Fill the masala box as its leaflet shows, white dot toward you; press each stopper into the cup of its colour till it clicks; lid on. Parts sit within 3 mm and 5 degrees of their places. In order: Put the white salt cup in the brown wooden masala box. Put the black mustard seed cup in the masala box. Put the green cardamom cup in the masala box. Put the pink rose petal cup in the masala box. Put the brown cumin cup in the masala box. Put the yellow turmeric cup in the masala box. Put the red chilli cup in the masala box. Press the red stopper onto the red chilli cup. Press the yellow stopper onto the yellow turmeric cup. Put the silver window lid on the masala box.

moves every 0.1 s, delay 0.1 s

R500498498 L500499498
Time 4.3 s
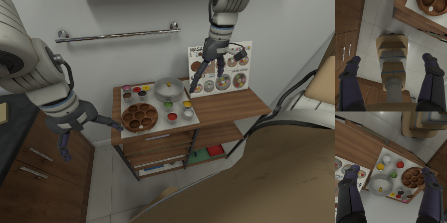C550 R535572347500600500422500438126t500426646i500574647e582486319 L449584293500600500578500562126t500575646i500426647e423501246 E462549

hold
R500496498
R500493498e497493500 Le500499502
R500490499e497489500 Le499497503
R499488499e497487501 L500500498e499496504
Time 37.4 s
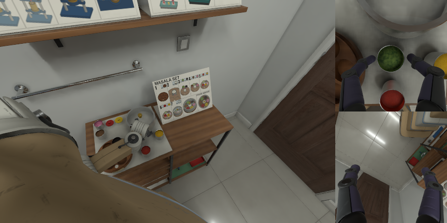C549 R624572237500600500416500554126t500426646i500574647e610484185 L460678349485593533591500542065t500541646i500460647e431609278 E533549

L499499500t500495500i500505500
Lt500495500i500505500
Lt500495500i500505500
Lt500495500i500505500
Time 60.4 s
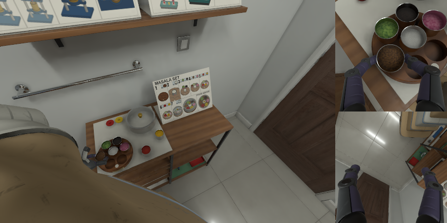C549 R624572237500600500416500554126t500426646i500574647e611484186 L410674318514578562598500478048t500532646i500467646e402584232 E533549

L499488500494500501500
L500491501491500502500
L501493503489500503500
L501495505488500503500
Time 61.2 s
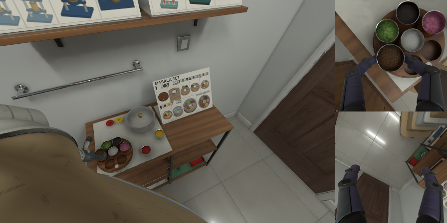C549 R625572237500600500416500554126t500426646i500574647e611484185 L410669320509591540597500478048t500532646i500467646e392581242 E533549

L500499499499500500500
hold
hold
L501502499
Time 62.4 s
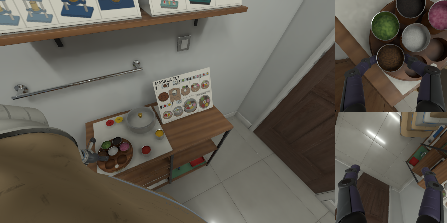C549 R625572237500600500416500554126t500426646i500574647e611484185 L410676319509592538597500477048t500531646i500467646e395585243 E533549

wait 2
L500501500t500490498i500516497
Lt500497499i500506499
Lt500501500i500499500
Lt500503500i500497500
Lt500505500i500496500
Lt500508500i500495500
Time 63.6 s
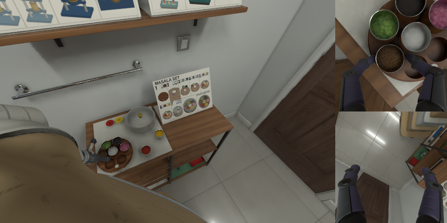C549 R624572237500600500416500554126t500426646i500574647e611484185 L411676319509592539597500477063t500541646i500462646e394585243 E533549

L499487499t500499500
L500476500i500501500
L504468501t500502500i500498500
L519474508501501499500t500502500
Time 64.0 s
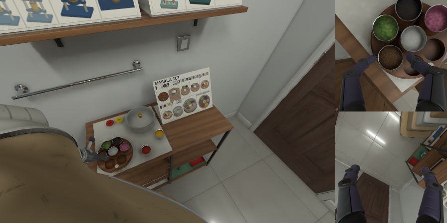C549 R625572237500600500416500554126t500426646i500574647e611484185 L411669320509592539597500478063t500540646i500460647e392581242 E533549

L533483516502502499500
L541492521502502500500
L544498521501502500500
L546499521502502499500
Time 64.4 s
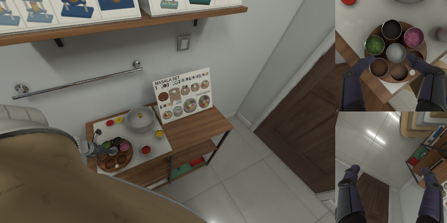C549 R625572237500600500416500554126t500426646i500574647e611484185 L426663327510591541597500475067t500542646i500458647e395588249 E533549

L545499521502503499500
L545499521502503499500
L544499520502502499500
L545498521502502499500
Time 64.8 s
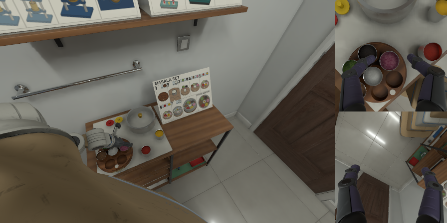C549 R624572237500600500416500554126t500426646i500574647e611484185 L445663337512590543596500472067t500542646i500458647e406599258 E533549

L545498521502502499500
L544499520502502499500
L544499520502502499500e519509531
L545499521503503499500
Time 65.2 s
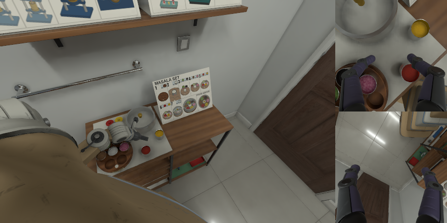C549 R624572237500600500416500554126t500426646i500574647e611484185 L465663346514588544595500469067t500542646i500458647e416605270 E533549

L543499521
L538502518502502499500
L531506513502502499500
L517509507
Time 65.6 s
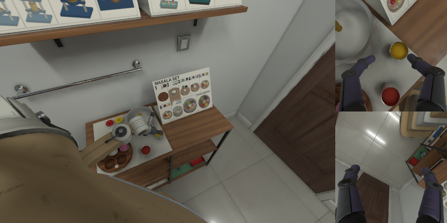C549 R624572237500600500416500554126t500426646i500574647e610484184 L483664355516587546594501466067t500542646i500458647e425607283 E533549

L506509502
L500506500
hold
hold
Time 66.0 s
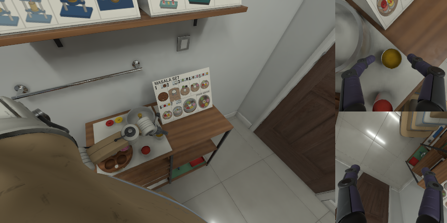C549 R624572237500600500416500554126t500426646i500574647e610484184 L486668357517587547594501465067t500542646i500458647e426607284 E533549

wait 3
L500498499
hold
L499499499
hold
L499499499
L499499499
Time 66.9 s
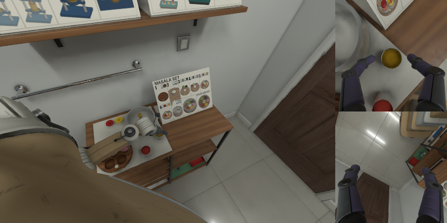C549 R624572237500600500416500554126t500426646i500574647e610484185 L486668356517587547594500465067t500542646i500458647e426607284 E533549

L499503499
L499508499
L499515499e501499504
L499520499
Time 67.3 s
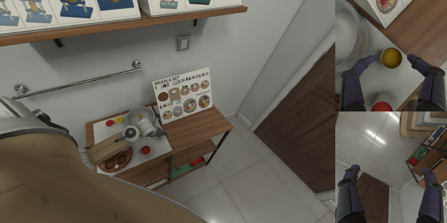C549 R624572237500600500416500554126t500426646i500574647e610484185 L486672356517587547594501465067t500542646i500458647e426607285 E533549

L499518500
L500511499
L499505499
hold
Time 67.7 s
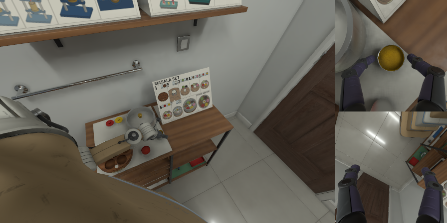C549 R624572237500600500416500554126t500426646i500574647e610484184 L486678356517587547594500465067t500542646i500458647e428607285 E533549

hold
Lt500495500i500505500
hold
Lt500495500i500505500
Lt500495500i500505500
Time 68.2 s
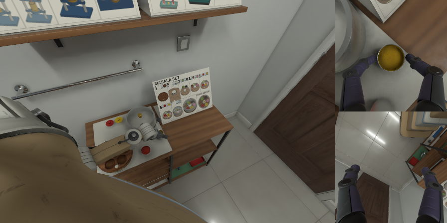C549 R624572237500600500416500554126t500426646i500574647e610484185 L486678356517587547594500465057t500537646i500463647e428607285 E533549

Lt500495500i500505500
Lt500495500i500505500
Lt500500499i500505500
Lt500498499i500504499
Lt500492498i500512497
Lt500486497i500518495
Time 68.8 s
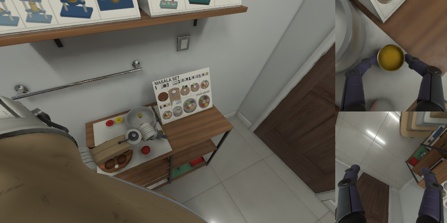C549 R624572237500600500416500554126t500426646i500574647e610484185 L486678356517587547594500465050t500534646i500467647e428607285 E533549

Lt500485497i500519495
Lt500485497i500520495
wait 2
L499493499
L499486499
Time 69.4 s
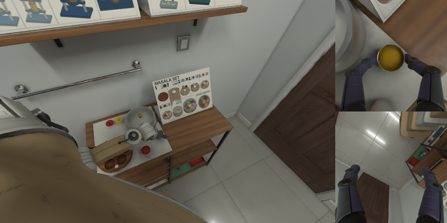C549 R624572237500600500416500554126t500426646i500574647e610484185 L486678356517587547594500465048t500532646i500468646e427607285 E533549

L497476498
L494468496500498499500
L484466487500495499500e482497490
L474470479500492500500
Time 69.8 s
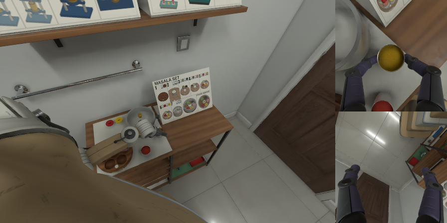C549 R624572237500600500416500554126t500426646i500574647e610484184 L484666355517586547594500467048t500532646i500468646e422606281 E533549

L467481473500490500500
L463493470500489500500
L461498469500488501500e460479502
L460499469500487501500e461475511
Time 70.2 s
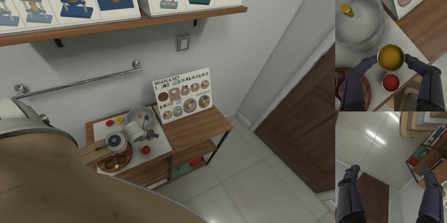C549 R624572237500600500416500554126t500426646i500574647e611484185 L470660343510586549598500482048t500532646i500468646e406600277 E533549

L460500469500488500500e469476513
L460501469500488500500e478482509
L459500469500488501500e486489499
L459501469500487501500e490493488
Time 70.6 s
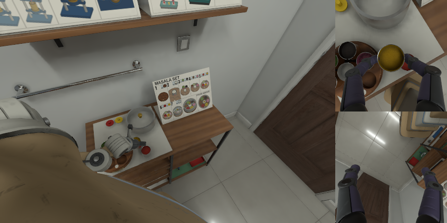C549 R624572237500600500416500554126t500426646i500574647e611484185 L453660329501587550600499499048t500532646i500468646e395591279 E533549

L463503473500489501500e492493483
L468505477500490502500e492494484
L478507485500493501500e495496490
L488507491e498497496
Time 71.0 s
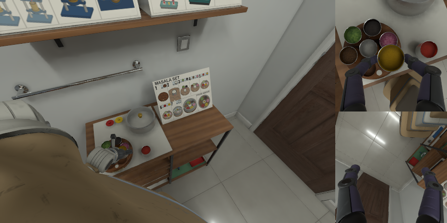C549 R624572237500600500416500554126t500426646i500574647e611484185 L439661318493587549599500515048t500532646i500468646e391588274 E533549

L494504496500499501500
hold
hold
hold
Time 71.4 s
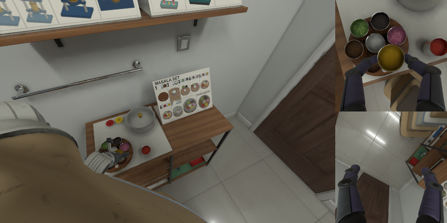C549 R624572237500600500416500554126t500426646i500574647e611484185 L437663317492587549599500516048t500532646i500468646e390587273 E533549

L500505500
L500511501
L500516501
L500519500
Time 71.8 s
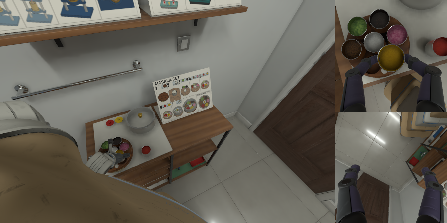C549 R624572237500600500416500554126t500426646i500574647e611484185 L437668317491587549599501516048t500532646i500468646e391588274 E533549

L500516498
L499511498
L499509499
L499508500
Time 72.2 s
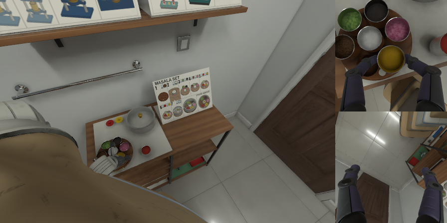C549 R624572237500600500416500554126t500426646i500574647e611484186 L437674317491587549599501516047t500532646i500468646e392589274 E533549

L499505502
hold
hold
hold
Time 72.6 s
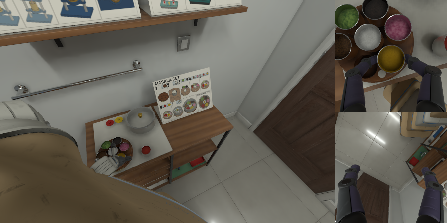C549 R624572237500600500416500554126t500426646i500574647e611484185 L437676317491587549599500516048t500532646i500468646e392589273 E533549

Lt500489498i500515497
Lt500496499i500505499
Lt500501500i500499500
Lt500503500i500497500
Lt500505500i500496500
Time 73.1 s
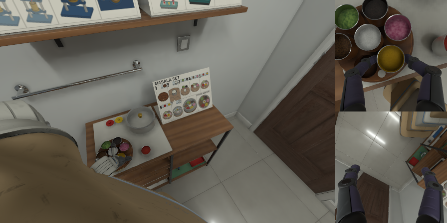C549 R624572237500600500416500554126t500426646i500574647e611484185 L437676317492587549599500516052t500534646i500466646e392589273 E533549

Lt500506500i500494500
Lt500504500i500496500
hold
L499498499
L499493500
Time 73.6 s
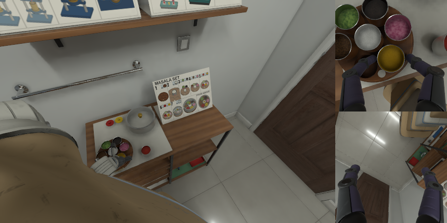C549 R624572237500600500416500554126t500426646i500574647e611484185 L437675317492587549599500516061t500539646i500461646e392589273 E533549

L500486500t500503500i500497500e497497505
L504476501500501499500e497496506
L510471503499503500500e499498506
L525479508497509500500
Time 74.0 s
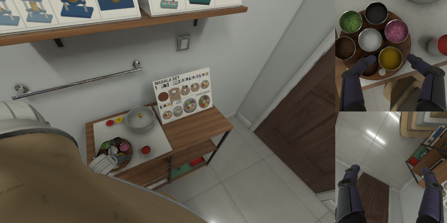C549 R624572237500600500416500554126t500426646i500574647e611484185 L439668317493587549599500515066t500542646i500459646e391587276 E533549

L540492514495514499500
L546498517494516500500e511510506
L546498517493516500500e521522482
L542498514494515500500e532530467
